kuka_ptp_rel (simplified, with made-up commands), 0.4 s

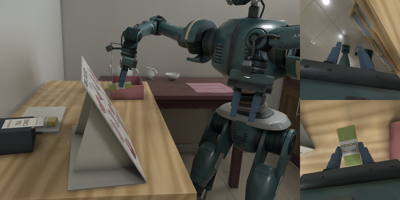R joints 60 108 -62 135 84 -78 66, 294 -433 123, 18 -13 -97, -59 -81 0, 43. L joints 115 50 -106 138 92 -79 87, 333 158 147, 20 -1 -98, 0 -100 0, 44. Torso joints 386. Base. Camera 1057 514 405, -68 -68 -28, -72 70 3

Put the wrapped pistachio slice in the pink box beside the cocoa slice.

R: PTP_REL {A1 4.50, A2 21.27, A3 -11.33, A4 0.45, A5 5.26, A6 10.03, A7 -20.85}
R: GRIP(42.1)
L: PTP_REL {A1 0.07, A2 0.05, A3 0.05, A4 -0.02, A5 0.11, A6 -0.04, A7 -0.08}
